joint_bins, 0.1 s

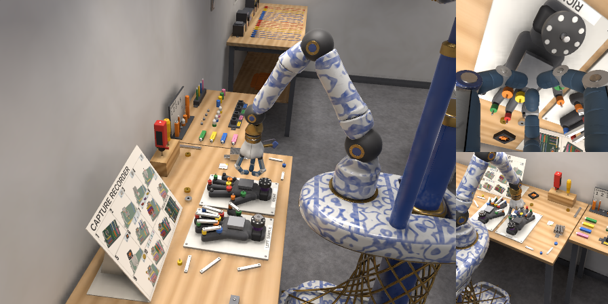R joints 27 30 9 124 -10 27 -98, 418 -119 103, 1 0 -100, 3 100 0, 13, tips 0 -14 133, 13 7 132, -13 7 132. Torso joints 591. Base. Camera 289 1164 1013, 14 -83 -54, -98 -18 3

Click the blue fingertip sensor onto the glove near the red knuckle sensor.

137 129 124 129 131 125 113 24 128 128 128 128 128 128 128 128 128 127 128 128 128
